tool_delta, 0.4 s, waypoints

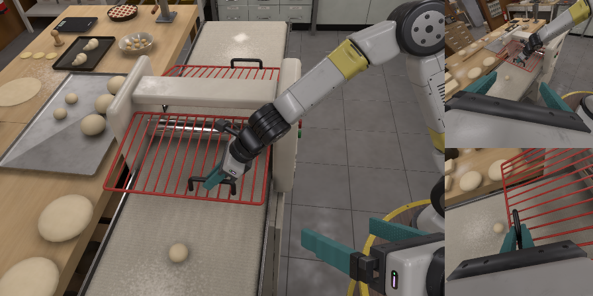R -101 752 606, -61 79 4, 18 8 98, 14. L 132 451 259, -45 57 69, 89 33 31, 110. Camera 936, -6 72 70, 100 9 0

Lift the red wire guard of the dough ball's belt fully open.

R561515419509502508486 L471479587504493492491
